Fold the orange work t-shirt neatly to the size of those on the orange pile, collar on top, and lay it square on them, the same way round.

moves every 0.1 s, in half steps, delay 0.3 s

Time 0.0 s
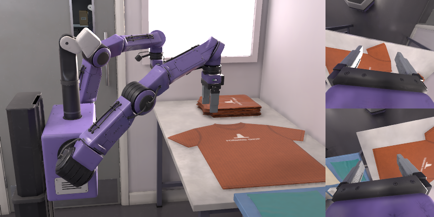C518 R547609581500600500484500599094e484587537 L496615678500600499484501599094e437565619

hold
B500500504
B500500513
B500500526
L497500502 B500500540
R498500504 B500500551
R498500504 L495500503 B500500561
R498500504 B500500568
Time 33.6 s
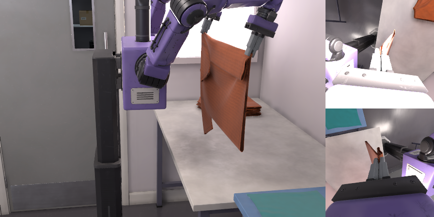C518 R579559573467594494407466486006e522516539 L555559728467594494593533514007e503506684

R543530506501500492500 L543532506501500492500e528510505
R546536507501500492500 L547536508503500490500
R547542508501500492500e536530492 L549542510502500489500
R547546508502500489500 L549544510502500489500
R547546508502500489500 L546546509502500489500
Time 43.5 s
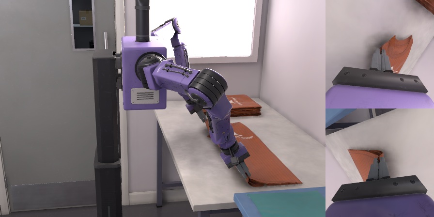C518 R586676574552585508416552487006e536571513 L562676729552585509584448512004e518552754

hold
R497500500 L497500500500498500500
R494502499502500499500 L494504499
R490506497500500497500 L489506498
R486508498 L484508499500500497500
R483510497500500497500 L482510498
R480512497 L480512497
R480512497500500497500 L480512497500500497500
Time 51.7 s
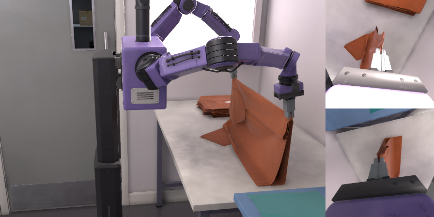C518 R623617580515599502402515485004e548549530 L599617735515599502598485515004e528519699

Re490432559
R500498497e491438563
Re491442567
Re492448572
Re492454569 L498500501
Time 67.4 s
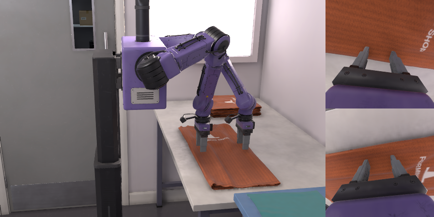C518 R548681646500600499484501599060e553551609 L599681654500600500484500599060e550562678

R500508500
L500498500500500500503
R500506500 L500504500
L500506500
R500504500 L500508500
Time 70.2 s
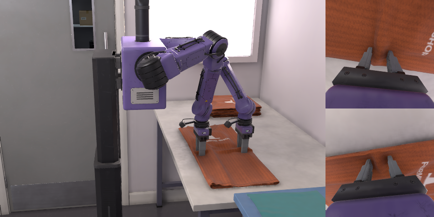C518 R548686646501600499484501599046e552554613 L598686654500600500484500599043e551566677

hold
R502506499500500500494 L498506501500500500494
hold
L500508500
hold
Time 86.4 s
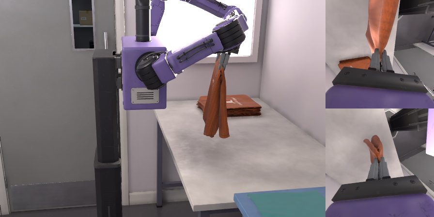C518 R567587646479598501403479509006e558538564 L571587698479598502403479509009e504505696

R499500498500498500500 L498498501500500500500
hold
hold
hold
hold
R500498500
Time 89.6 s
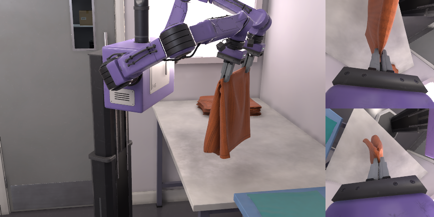C518 R561587594482598512420479556006e510540529 L590587636482598513420478556009e532505669

B500500413
L498498501 B500500414
B500500415
B500500416
B500500418
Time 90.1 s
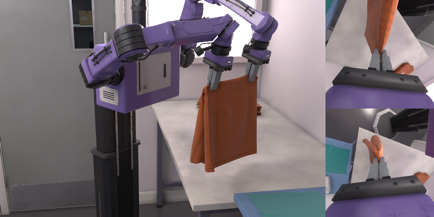C518 R544587567487598517442478578006e476540521 L586587598487598518442478578009e540505648

B500500421
B500500425
B500500429
B500500432
R501498502 B500500437
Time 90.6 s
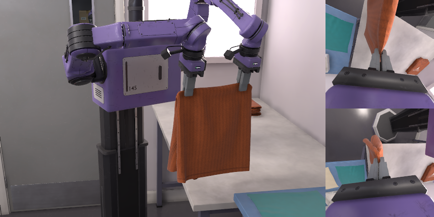C518 R521587548493598520468478592006e442540525 L570587565493598521468478592009e542505626

B500500442
B500500447
R501500502 B500500453
B500500459
L504500502 B500500465
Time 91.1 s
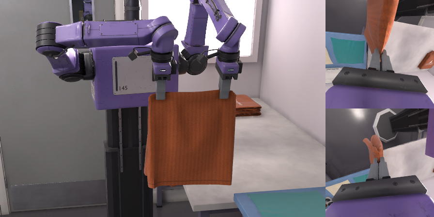C518 R499587538498598521492478597006e417540535 L550587542498598522492478597009e538505608

B500500472
R503498500 B500500479
B500500485
R504498502500498500500 B500500492
R501500502 L501498502 B498500498
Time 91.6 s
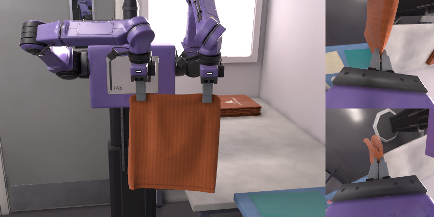C518 R485587535501598521506478597006e403540544 L537587532502598522506478597009e534505599

R501500502 B491500500
B482500500
B472500500
B463500500
B454500500
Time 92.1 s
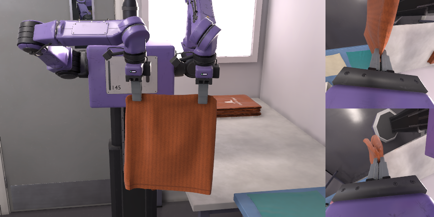C518 R483587535502598522508478597006e401540547 L534587531502598522509478597009e533505599

B447500500
B441500499
B437500499
B433500499
B430500499
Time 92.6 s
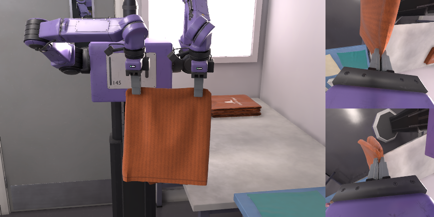C518 R481587556502598522508478597006e399540568 L532587552502598522509478597009e531505619

B429500499
B430500499
B433500499
B436500499
B441500499
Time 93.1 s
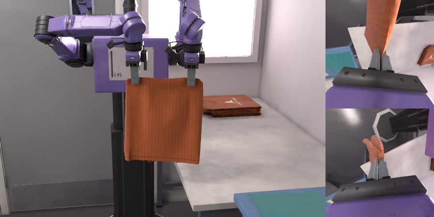C518 R477587592502598521508478597006e396540604 L529587588502598522509478597009e528505655

B446500499
B453500500
B461500500
B471500500
B480500500
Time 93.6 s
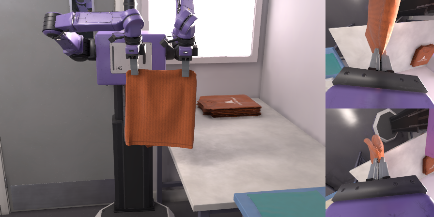C518 R474587626502598521509479597006e393540637 L526587621502598522509478597009e525505688

B490500500
hold
hold
hold
L501500502500498500500
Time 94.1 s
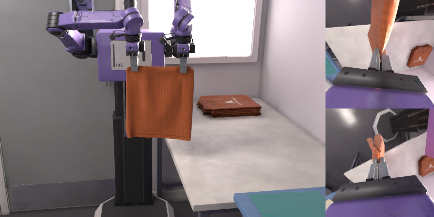C518 R473587640502598521509479597006e392540651 L524586636502598521510479597009e524505702

hold
hold
hold
L499500498
hold
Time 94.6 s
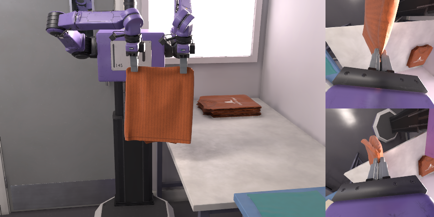C518 R473587639502598522509478597006e392540651 L525587635502598522509478597009e524505702

hold
hold
hold
hold
hold
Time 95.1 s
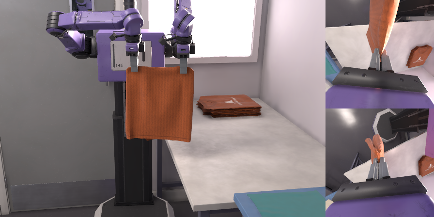C518 R473587639502598522509478597006e392540651 L525587635502598522509478597009e524505702

hold
hold
hold
hold
hold
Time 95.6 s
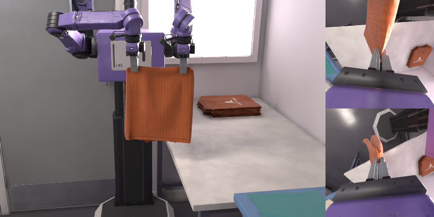C518 R473587639502598521509478597006e392540651 L525587635502598522509478597009e524505702

hold
hold
hold
hold
hold
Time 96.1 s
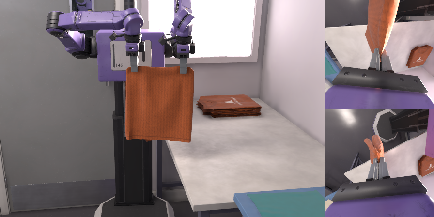C518 R473587639502598521509478597006e392540651 L525587635502598522509478597009e524505702

hold
hold
hold
hold
hold
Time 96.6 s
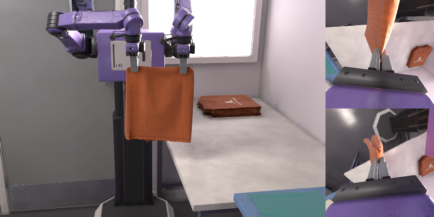C518 R473587639502598521509478597006e392540651 L525587635502598522509478597009e524505702

B500500503
B500500508
B500500514
B500500520
B500500526
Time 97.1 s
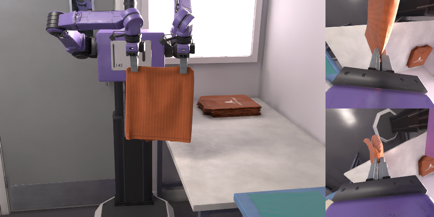C518 R473587639502598521509478597006e392540651 L525587635502598522508478597009e524505702

B500500532
L501500502 B500500538
R501500502 B500500543
L502500503 B500500548
B500500553
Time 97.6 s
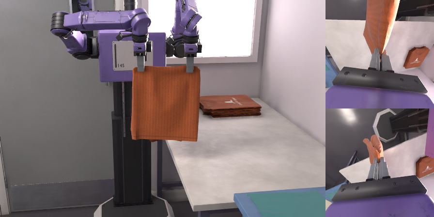C518 R481587641500598522501478598006e399540646 L533587640500598522501478598009e527505707

B500500558
R501498502 B500500562
B500500567
R501498502 B500500571
L501498502 B500500574
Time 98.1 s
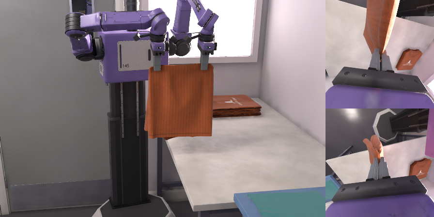C518 R496587645497598521485478596006e417540636 L547587653497598522485478596009e531505720

R501500502 B500500576
L501498502500498500500 B500500579
R500500500500498500500 B500500582
B500500584
R500498503 B500500586
